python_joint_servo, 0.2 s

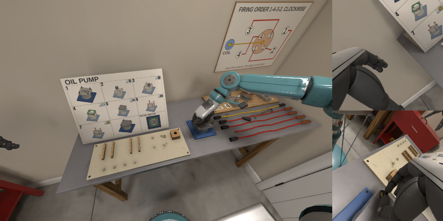R joints 104 63 -107 100 126 -63 -76, 447 -254 62, 1 0 -100, -17 99 0, 1, tips 18 34 107, 19 58 109, 7 43 74. L joints 49 112 -44 134 77 -46 40, 398 410 151, 0 0 -100, -100 0 0, 96, tips 15 12 123, 21 -106 124, 4 -106 125. Torso joints 251. Base. Head -14 44. Camera 170 -20 478, 69 -18 -70, -25 -97 0
right.servo_j([1.821, 1.094, -1.868, 1.749, 2.203, -1.096, -1.324])
right.gripper.move(0.001)
right.move_thumb(0.018, 0.034, 0.107)
right.move_index(0.019, 0.058, 0.109)
right.move_middle(0.007, 0.043, 0.074)
left.servo_j([0.857, 1.949, -0.759, 2.334, 1.347, -0.797, 0.698])
left.gripper.move(0.096)
left.move_thumb(0.015, 0.012, 0.123)
left.move_index(0.021, -0.106, 0.124)
left.move_middle(0.004, -0.106, 0.125)
torso.move(0.251)
base.move(0.000, 0.000, 0.000)
head.move(-0.249, 0.775)

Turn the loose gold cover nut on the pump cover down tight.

right.servo_j([1.830, 1.144, -1.880, 1.811, 2.155, -1.007, -1.187])
right.gripper.move(0.000)
right.move_thumb(0.019, 0.040, 0.103)
right.move_index(0.020, 0.050, 0.104)
right.move_middle(0.007, 0.043, 0.071)
left.servo_j([0.858, 1.950, -0.759, 2.336, 1.347, -0.798, 0.699])
